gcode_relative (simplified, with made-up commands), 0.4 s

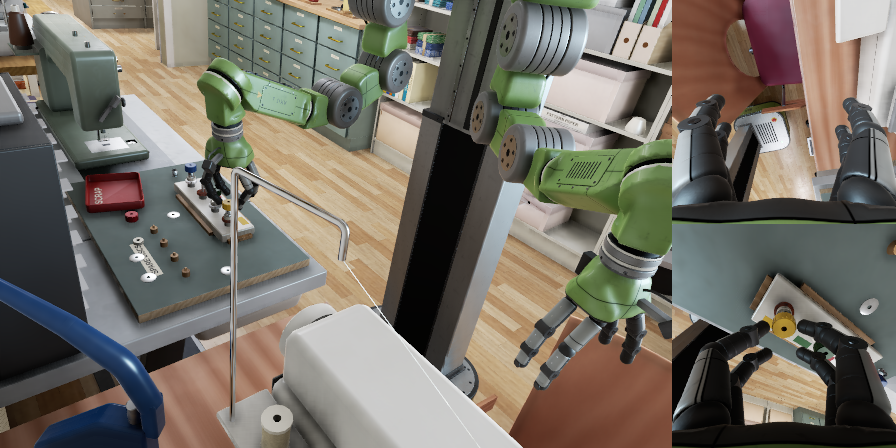R 454 -171 100, -12 -8 -99, 58 -81 0, 30, tips 18 -23 146, 18 23 146, -18 22 147, -18 -23 146. L 333 527 181, 0 0 -100, 96 -28 0, 126, tips 18 74 147, 18 -74 147, -18 -74 147, -18 74 147. Base. Camera 904 659 625, -58 -63 -52, -78 61 12

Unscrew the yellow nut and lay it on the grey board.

T1 G91 G1 X0.5 Y-0.3 Z-0.4 A-0.2 B-0.4 C0.8 S23.7
T1 M100 (thumb) 0.0 5.1 0.0
T1 M100 (index) 0.0 -4.1 0.1
T1 M100 (middle) 0.0 -5.0 0.5
T1 M100 (ring) 0.0 3.6 -0.2
